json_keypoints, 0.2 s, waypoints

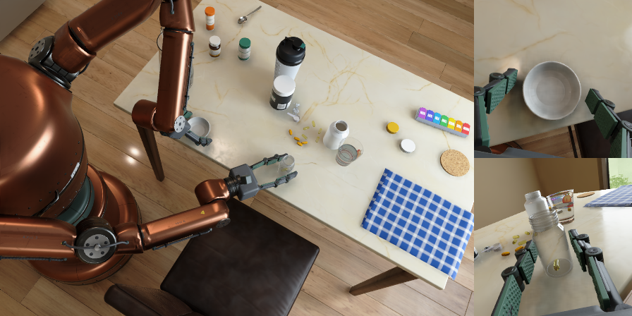R 714 438 40, 58 81 -8, 81 -59 0, 54. L 395 413 28, 23 51 -83, 91 -42 0, 111. Camera 781 -117 1209, -17 39 -91, 86 50 6
{"right": {"points": [644.1, 340.7, 49.8, 684.2, 459.3, 39.7, 744.2, 415.8, 39.5]}, "left": {"points": [366.6, 351.8, 127.5, 454.1, 385.1, 27.9, 335.3, 440.3, 28.1]}}

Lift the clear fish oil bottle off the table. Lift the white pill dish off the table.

{"right": {"points": [644.0, 340.7, 50.0, 689.2, 455.6, 39.7, 739.1, 419.5, 39.6]}, "left": {"points": [366.7, 351.6, 127.7, 439.3, 391.9, 28.2, 350.5, 433.2, 28.4]}}
